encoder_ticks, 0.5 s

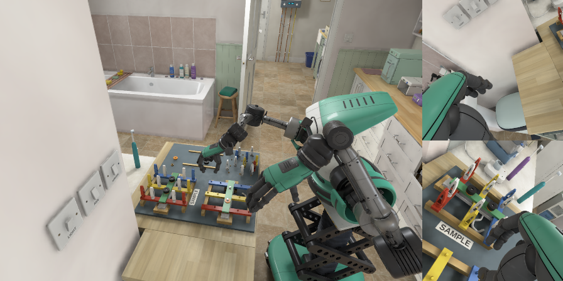R joints 118 29 -82 97 64 -98 79, 596 -66 138, 1 -1 -100, 96 -28 2, 35, tips 15 22 124, 23 72 125, 6 71 125, -10 40 66, -21 39 60. L joints 147 65 -75 91 -88 108 -154, 472 347 365, 0 0 -100, -100 0 0, 96, tips 15 12 123, 21 -106 124, 4 -106 125, -13 -107 122, -28 -104 102. Torso joints 132. Base. Camera 671 795 831, -8 -84 -53, -100 9 1
3389,2382,1121,3154,2774,933,2948,35,15,22,124,23,72,125,6,71,125,-10,40,66,-21,39,60,3722,2785,1196,3078,1047,3282,300,96,15,12,123,21,-106,124,4,-106,125,-13,-107,122,-28,-104,102,132,0,0,2048

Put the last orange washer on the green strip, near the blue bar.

3367,2487,1129,3048,2761,1031,2759,34,15,21,124,23,71,125,6,72,125,-10,40,66,-21,39,60,3723,2784,1196,3077,1047,3282,300,96,15,12,123,21,-106,124,4,-106,125,-13,-107,122,-28,-104,102,132,0,0,2048
